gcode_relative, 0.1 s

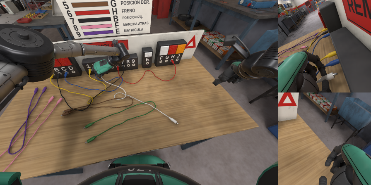R 439 -343 137, 20 17 -97, 65 -76 0, 13, tips 17 27 107, 17 66 108, 7 44 74, -10 40 66, -21 39 59. L 593 235 34, 16 28 -95, 31 -92 -22, 1, tips 18 -35 106, 21 -56 108, 6 -45 62, -10 -43 55, -22 -42 51. Base. Head 0 46. Camera 128 0 451, 61 0 -79, 0 -100 0

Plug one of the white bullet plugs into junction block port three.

T1 G91 G1 X0.0 Y0.0 Z0.0 A0.0 B0.0 C0.0 S12.5
T2 G91 G1 X0.0 Y0.0 Z0.0 A0.0 B0.0 C0.0 S0.3
